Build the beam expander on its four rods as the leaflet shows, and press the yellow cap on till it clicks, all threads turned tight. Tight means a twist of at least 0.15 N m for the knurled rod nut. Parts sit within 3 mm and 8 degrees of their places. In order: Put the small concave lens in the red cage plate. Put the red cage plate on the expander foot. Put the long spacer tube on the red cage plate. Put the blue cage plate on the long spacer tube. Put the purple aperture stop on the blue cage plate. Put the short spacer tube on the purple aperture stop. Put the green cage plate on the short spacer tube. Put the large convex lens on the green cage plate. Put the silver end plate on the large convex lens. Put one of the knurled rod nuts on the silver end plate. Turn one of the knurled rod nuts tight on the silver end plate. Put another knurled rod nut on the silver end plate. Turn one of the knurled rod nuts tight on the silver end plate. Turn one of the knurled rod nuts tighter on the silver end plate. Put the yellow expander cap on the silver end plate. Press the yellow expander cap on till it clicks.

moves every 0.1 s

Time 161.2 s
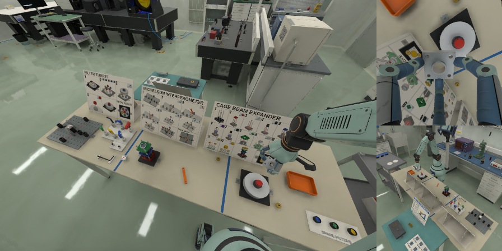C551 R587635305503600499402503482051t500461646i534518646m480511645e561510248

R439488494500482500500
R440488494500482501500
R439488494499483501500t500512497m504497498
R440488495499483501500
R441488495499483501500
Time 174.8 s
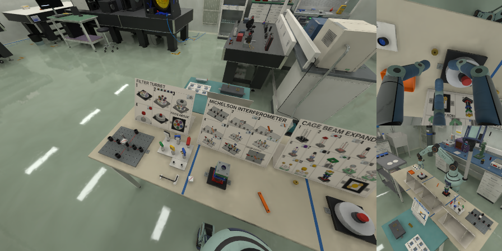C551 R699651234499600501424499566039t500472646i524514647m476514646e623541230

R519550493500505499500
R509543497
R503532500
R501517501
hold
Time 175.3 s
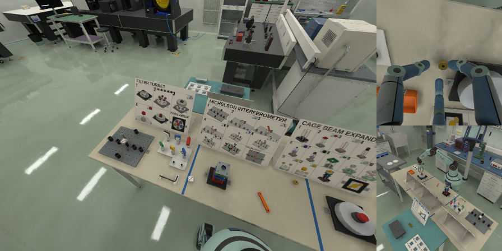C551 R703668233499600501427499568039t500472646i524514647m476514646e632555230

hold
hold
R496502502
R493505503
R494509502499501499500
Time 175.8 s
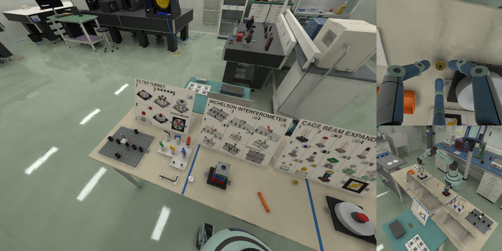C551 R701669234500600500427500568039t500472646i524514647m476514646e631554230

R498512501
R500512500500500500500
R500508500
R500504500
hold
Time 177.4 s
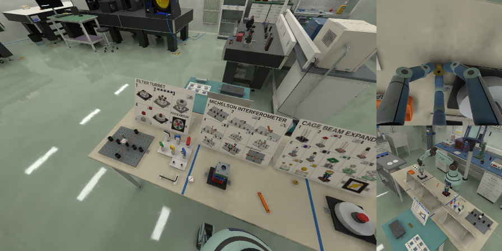C551 R701673234501600500427500568019t500482647i515509648m485509647e633556231

Rt500504498i494496496m506497496
Rt500507496i490494494m510494494
Rt500508496i488494494m511494494
hold
hold
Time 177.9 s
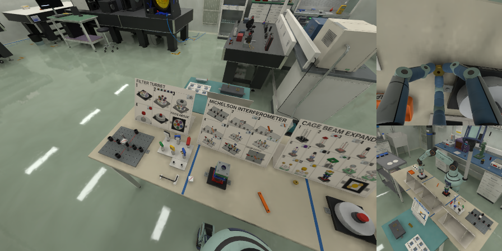C551 R701674234501600500427500568017t500483646i514508646m485508646e632556231

R499485500i490494495
R498467500
R497453501
R496444503
R495440507
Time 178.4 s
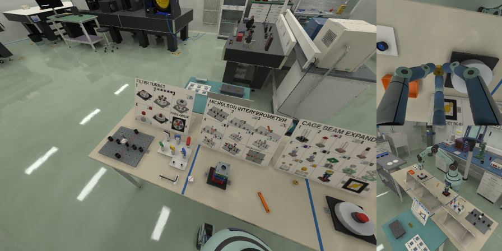C551 R699652235501600500427501568017t500483646i514507646m485508646e626545231

R494441511
R494443514
R493444515
R487445516500497501500
R479449518500494501500i489495495
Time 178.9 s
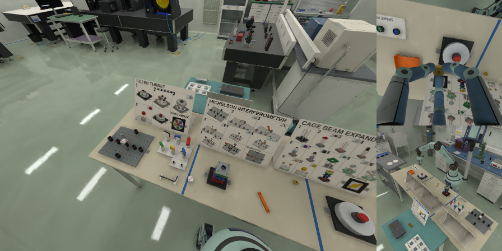C551 R694621243501600500425501566017t500483646i514507646m485508646e613531233

R468459520500489501500
R457469521500483501500
R449483521500479501500
R445494520500478501500
R443500519500476501500
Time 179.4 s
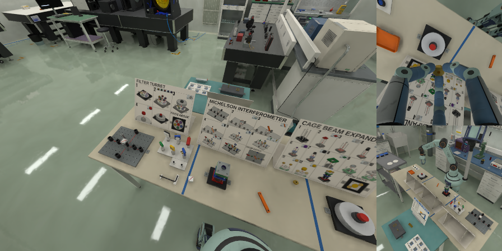C551 R669610254501600500407501537017t500483646i514508646m485508646e592517235

R443502519500476501500
R443503519500476501500
R443503519500476501500
R444502519500476501500
R444502519500476501500
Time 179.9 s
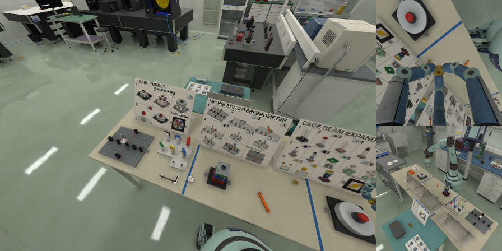C551 R639611265501600500400501493017t500483646i514508646m485508646e570508234

R443503519500476501500
R442503519500476501500
R443502519501477501500
R444502519501476501500
R443502519500476501500
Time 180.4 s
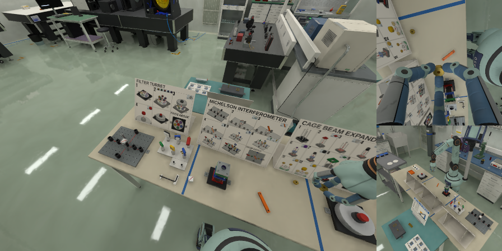C551 R608612275501600500413501450017t500483646i514508646m485508646e552505226

R443502519500476501500
R444502519501477502500
R443502520501476502500
R443502520500476501500
R443503520500477501500
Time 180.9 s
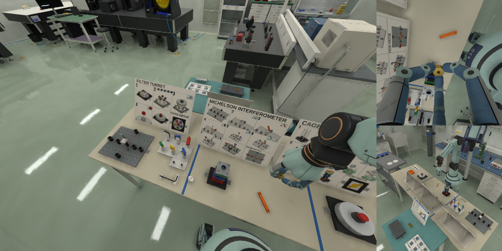C551 R577613285502600499443500418017t500483646i514508646m485508646e548505217

R442503520501476502500
R443502520501476502500
R442502520500476502500
R445506520500477502500
R460522520501484502500
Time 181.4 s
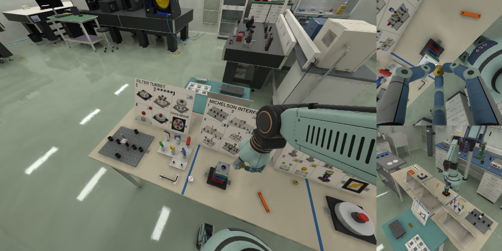C551 R548616296501600500482500402017t500483646i514508646m485508646e552505222

R476536520501490502500
R492535519
R500525516500499501500
R502513509
hold
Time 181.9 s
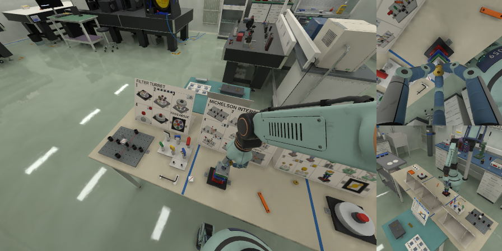C551 R545629303500600500488500401017t500483646i514508646m485508646e551507239

hold
R500500500501500500500
hold
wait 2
R500501501
R500502501
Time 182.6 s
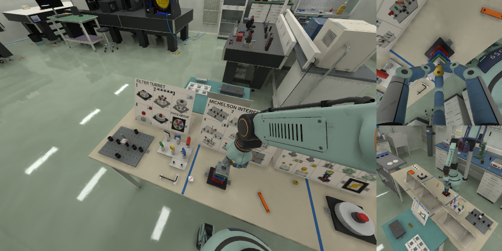C551 R545629303500600501488501401017t500483646i514508646m485508646e551507239

R500503501
R500505500
R500506500
R500506500
R500505500
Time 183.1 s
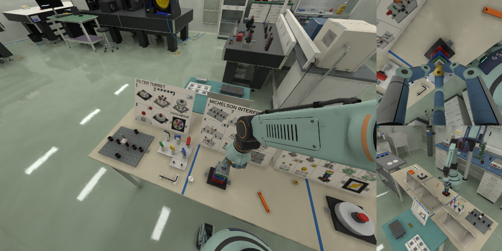C551 R545632303500600501488501401017t500483646i514508646m485508646e551508242

R500505500
R500505500
R500505500
hold
R500500500
Ri488496494
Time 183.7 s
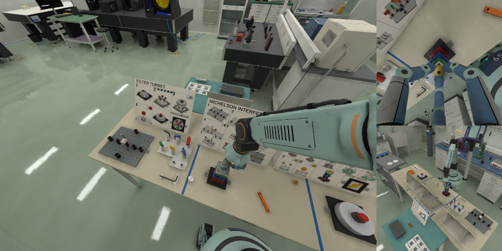C551 R545634303500600501488501401017t500483646i513508646m485508646e551508243

hold
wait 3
R499500501499523500500
R498500501499547500500
R498500501500555500500
R499500501501557501500
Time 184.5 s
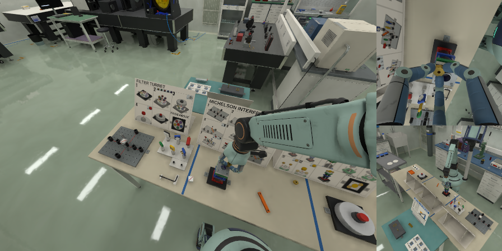C551 R545634303500600500431500428017t500483646i514508647m486509646e551508244

R499500501501556501500
R498500502500557500500
R498501502500556500500i488495494m509493495
R499500501500557501500
R499500501501558501500
